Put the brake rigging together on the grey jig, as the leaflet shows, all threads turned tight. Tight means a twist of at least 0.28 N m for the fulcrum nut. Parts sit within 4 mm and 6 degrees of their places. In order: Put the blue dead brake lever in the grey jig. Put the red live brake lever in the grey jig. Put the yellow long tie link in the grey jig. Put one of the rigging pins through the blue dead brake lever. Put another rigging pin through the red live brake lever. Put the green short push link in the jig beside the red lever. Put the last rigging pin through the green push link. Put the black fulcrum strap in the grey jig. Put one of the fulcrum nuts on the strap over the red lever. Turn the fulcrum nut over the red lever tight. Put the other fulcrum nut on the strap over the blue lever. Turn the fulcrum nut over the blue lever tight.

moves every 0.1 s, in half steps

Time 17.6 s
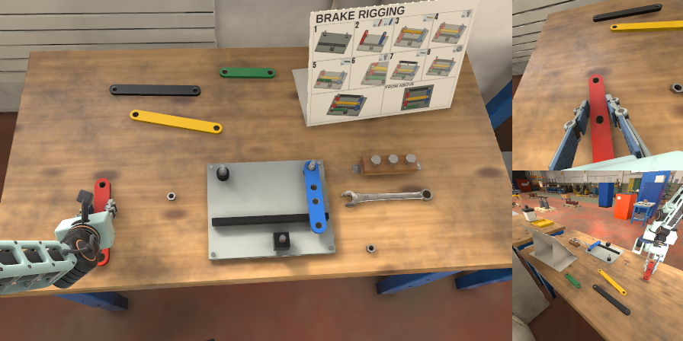C566 R422738325486579560597500523038e419601254

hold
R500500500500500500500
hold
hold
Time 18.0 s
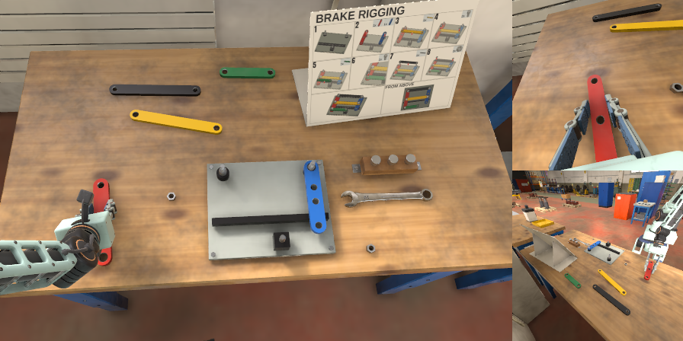C566 R422738325486579560597500523036e419601254

R502500499500500500516
hold
R500500500
hold
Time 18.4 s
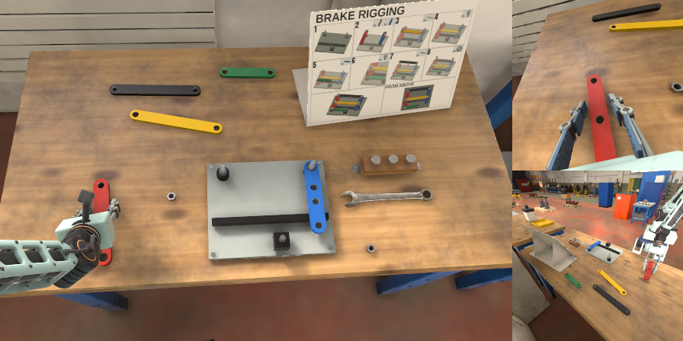C566 R422738325486579560597501522052e419601254

hold
hold
R501500491495502498500
R503500478488506496500
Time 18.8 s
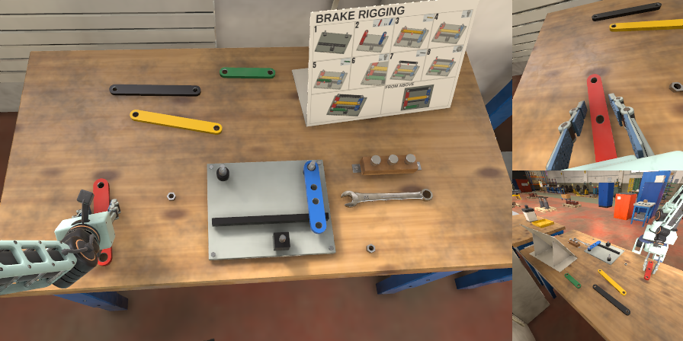C566 R422738324487580559598500522052e419600254

R504500471484508497500
R504500471482510498500
R503500478486506497500
R500498489493502498500
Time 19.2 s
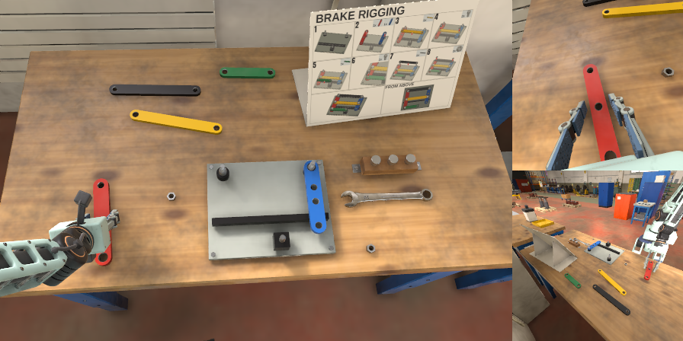C566 R423738318492586550599500516052e422597250

R499500498
hold
hold
R500500500500500500460
